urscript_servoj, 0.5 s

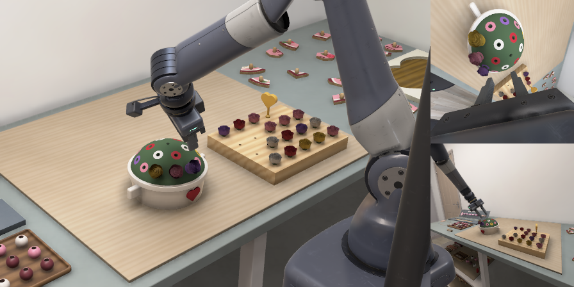R joints -27 33 94 -39 55 -25, 502 95 167, 28 -43 -86, 91 -16 38, 40. Torso joints 530. Base. Camera -461 935 881, 63 -60 -50, -68 -74 3
servoj([-0.4664, 0.5794, 1.6450, -0.6749, 0.9660, -0.4415])
rq_move(163)
set_torso([0.530])
set_base([0.000, 0.000, 0.0000])

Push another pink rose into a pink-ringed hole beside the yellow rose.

servoj([-0.0859, 0.5458, 1.6289, -0.4165, 0.8415, -0.7004])
set_base([0.000, 0.000, -0.0003])
